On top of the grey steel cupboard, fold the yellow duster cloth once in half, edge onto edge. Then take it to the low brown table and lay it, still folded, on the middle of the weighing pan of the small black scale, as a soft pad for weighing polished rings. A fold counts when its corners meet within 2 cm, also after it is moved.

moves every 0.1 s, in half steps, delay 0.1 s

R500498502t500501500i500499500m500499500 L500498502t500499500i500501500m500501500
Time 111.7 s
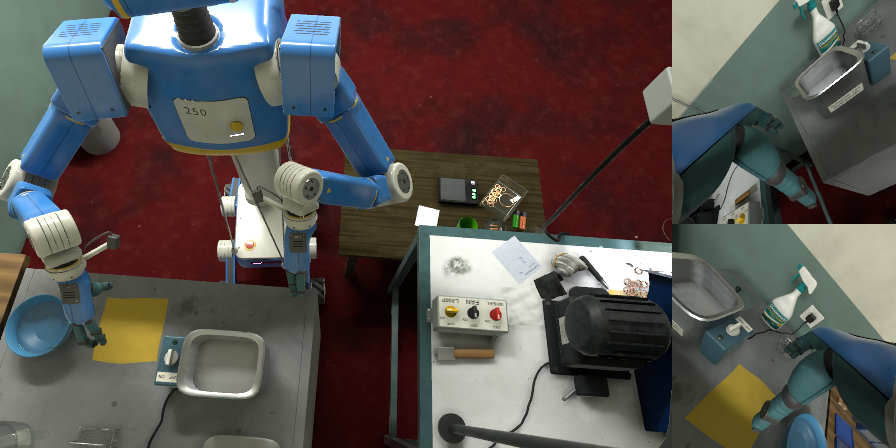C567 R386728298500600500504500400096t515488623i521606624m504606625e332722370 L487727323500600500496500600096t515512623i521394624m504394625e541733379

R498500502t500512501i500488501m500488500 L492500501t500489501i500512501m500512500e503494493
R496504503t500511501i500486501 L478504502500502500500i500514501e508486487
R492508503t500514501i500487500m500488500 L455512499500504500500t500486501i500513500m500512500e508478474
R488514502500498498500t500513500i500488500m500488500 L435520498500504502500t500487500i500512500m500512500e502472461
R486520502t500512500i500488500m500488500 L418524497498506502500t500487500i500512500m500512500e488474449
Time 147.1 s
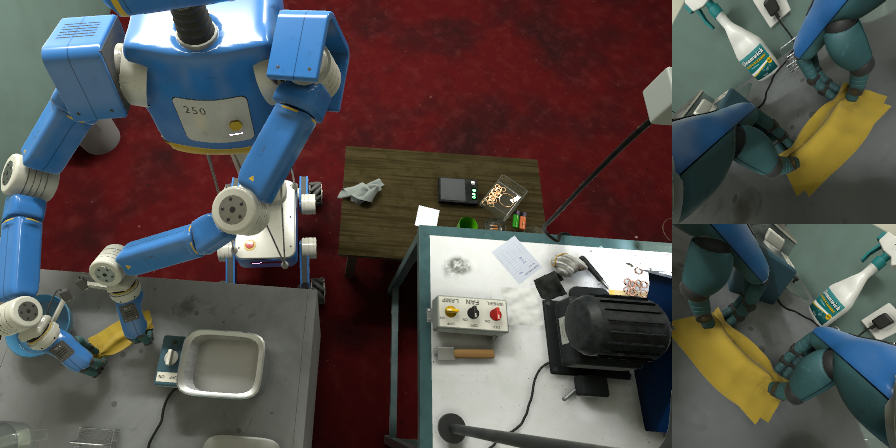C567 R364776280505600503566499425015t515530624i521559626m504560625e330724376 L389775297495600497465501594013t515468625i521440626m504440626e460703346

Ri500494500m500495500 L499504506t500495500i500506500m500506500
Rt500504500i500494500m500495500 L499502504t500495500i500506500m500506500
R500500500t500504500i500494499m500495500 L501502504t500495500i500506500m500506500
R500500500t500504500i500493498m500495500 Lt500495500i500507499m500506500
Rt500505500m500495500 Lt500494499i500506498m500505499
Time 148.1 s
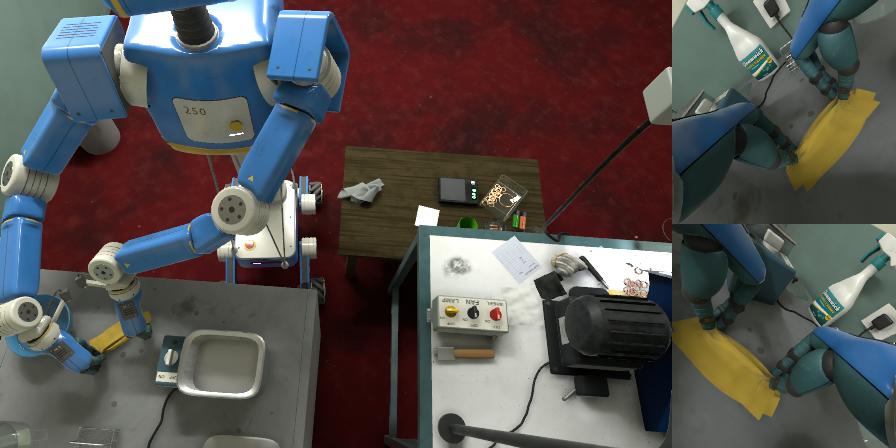C567 R364775280505600503566499425000t516536625i521550625m504549626e330724375 L388775298495600497465501594000t515462626i521449626m504451626e460703346

R498494502 L502496502m500505497
R497482507 L500484502
R496468511m501495498 L501470504
R494458515 L501460506
R494458515 L501458506e502474488
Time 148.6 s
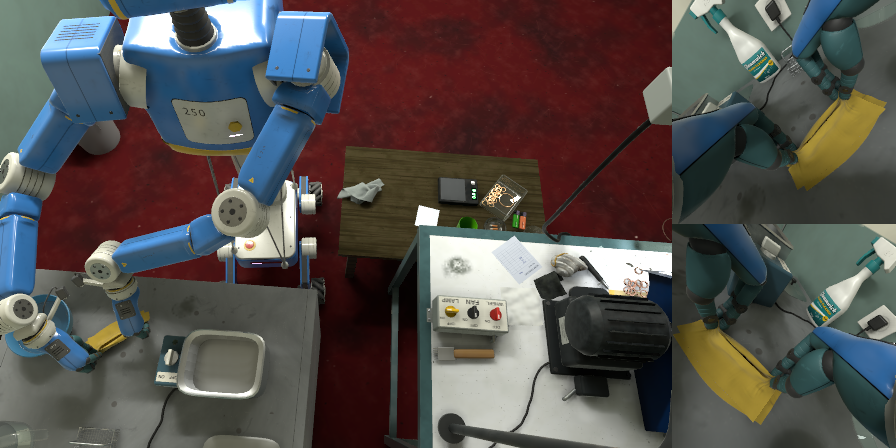C567 R363771281505600503566499425000t516537625i521549625m504546625e329723377 L388772298495600497465501594000t516462625i522449626m504452626e460701345

R496462513 L503462506e498470488
R498472511 L503472504e497478492
hold
hold
hold
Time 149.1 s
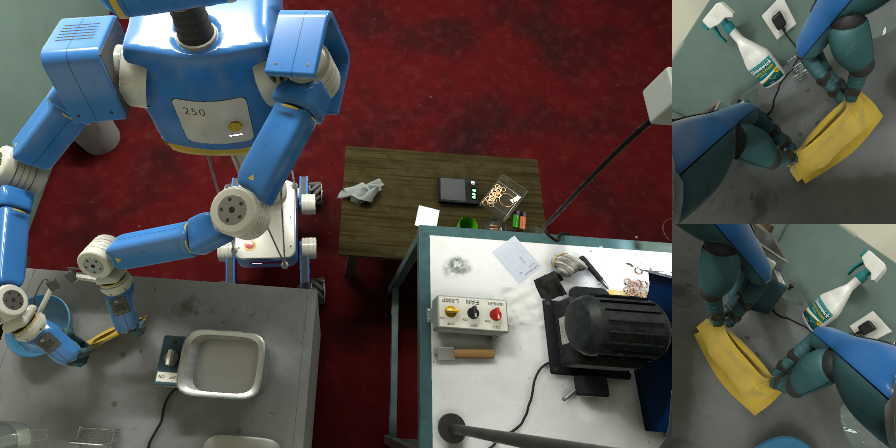C567 R362765283505600503566499425000t516537625i521549625m504546625e325720379 L388765298495600497465501594000t516462625i522449626m504452626e461696342

R505480503500502500500 L506482501
R507462505500506500500 L508464501500504500500e510470486
R509440509500510500500 L514442500500510500500e524448476
R512424512500512500500 L520424499500512500500e534444472
R516410514500514500500 L524410498500514500500e542446473
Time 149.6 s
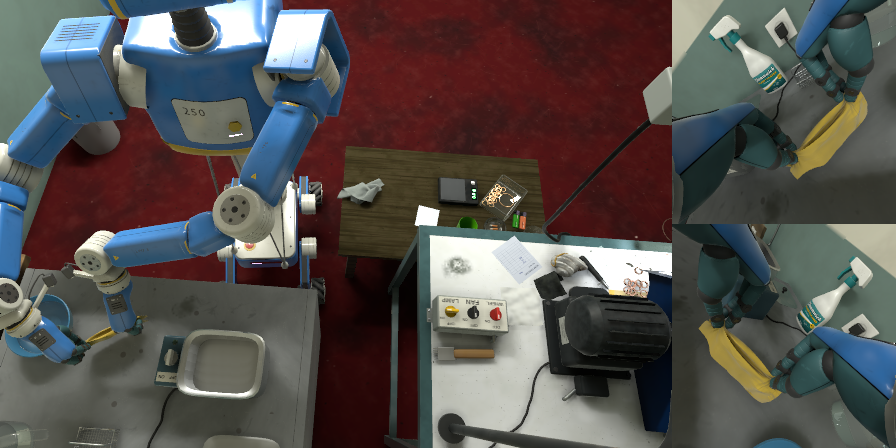C567 R363756284506600503562499421000t516537625i521549625m504546625e324718379 L390757298495600497469501595000t516462625i522449626m504452626e465690339

R520402513500516500500 L528402497500516500500e544444475
R529400516500518500500 L536400498500518500500
R541408518500518500500 L547408501500518500500
R560420521500518500500 L563422504502518500500
R575434524500518500500 L580434505502518500500e593476487
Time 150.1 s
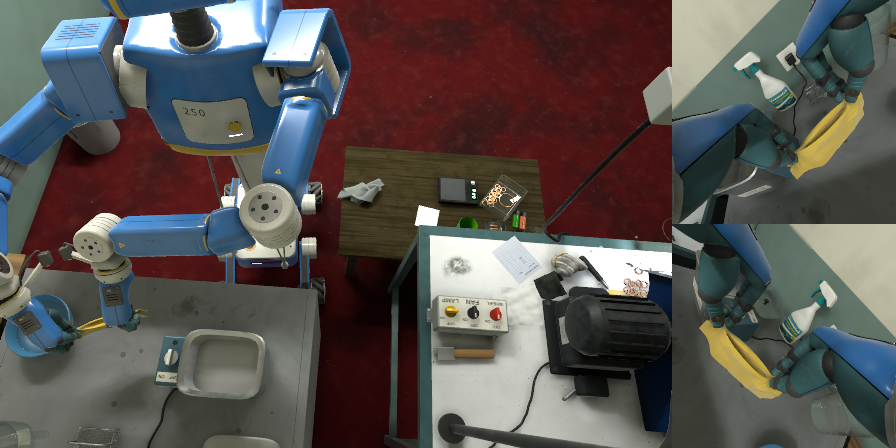C567 R370734287506600502550499413000t516537625i521549625m504546625e320710377 L398734297494600497483502598000t516462625i522449626m504452626e480675332

R587452524500518500500 L592452505500518500500
R595468525502516500500 L598468506500516500500
R597478525502514500500 L601478508502516500500
R600482526500514500500 L603484510502514500500
R600484526500516500500 L601484512500514500500e608488527
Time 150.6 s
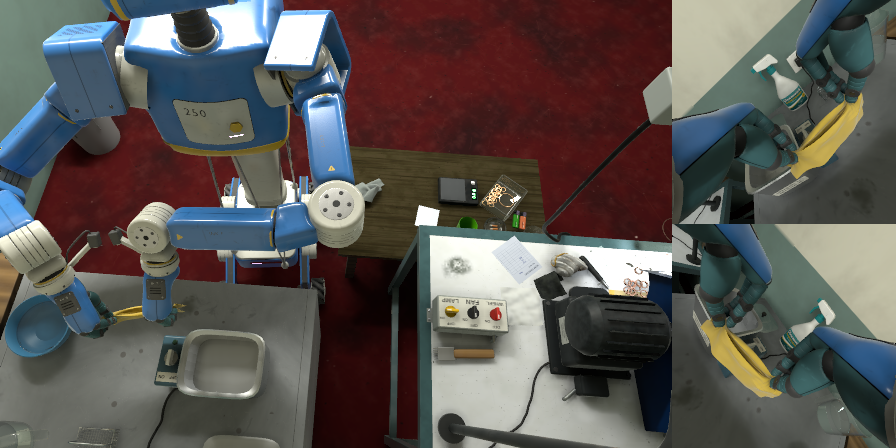C567 R395722294506600501534499406000t516537625i521549625m504546625e325709367 L424722299494600499500501600000t516462625i522449626m504452626e508671331

R598484527500514500500 L599486512500514500500e605482536
R589486524500512500500 L591486512500514500500
R578488522500512500500 L582488509502512500500
R557490515500510500500 L559488505502508500500
R538494512 L539494504500506500500
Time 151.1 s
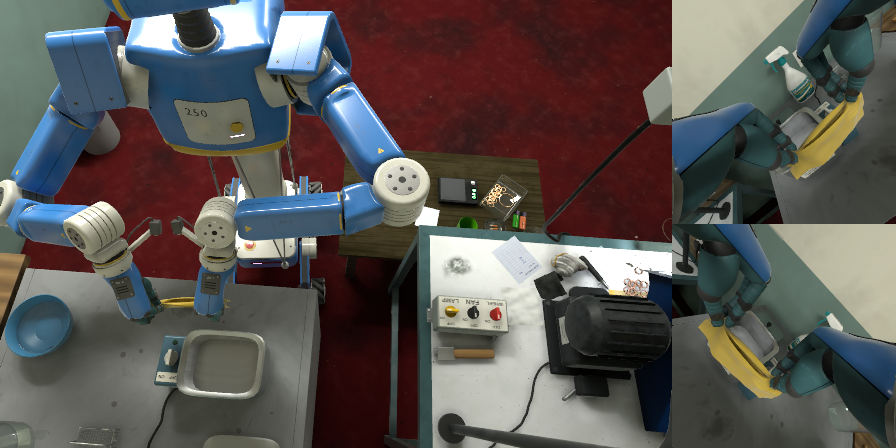C567 R418719299506600500522499402000t516537625i521549625m504546625e340710352 L448719301494600500512501599000t516462625i522449626m504452626e536668341

R515496508 L515496506
R503496504 L503496504500500498500
R496496503500500498500
hold
hold
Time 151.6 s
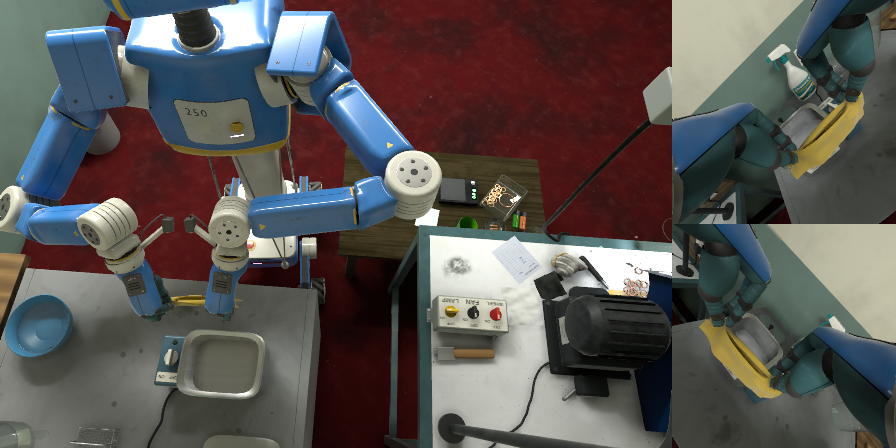C567 R422719300506600500521499402000t516537625i521549625m504546625e344711348 L452719301494600500514501599000t516462625i522449626m504452626e541667344

hold
R500498502
hold
hold
B499499503
B496494511
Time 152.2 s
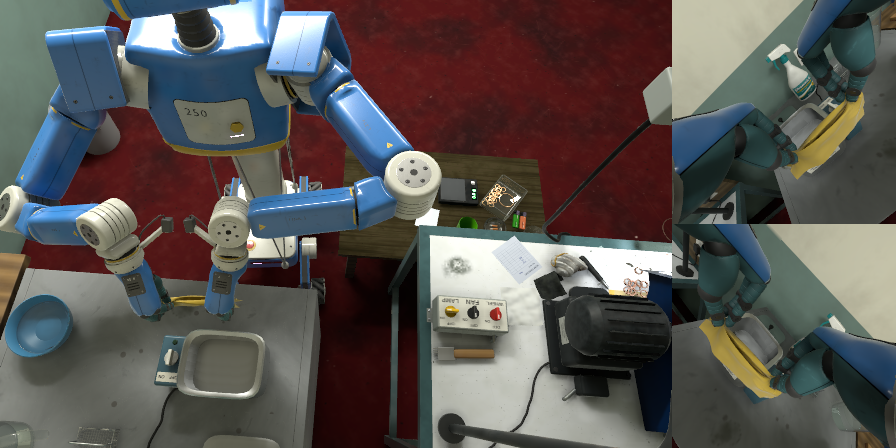C567 R422719300506600500521499402000t516537625i521549625m504546625e344711349 L452719301494600500514501599000t516462625i522449626m504452626e541667344

B491488523
B486481536
R493496507 B482475547
B479470556
B476466564
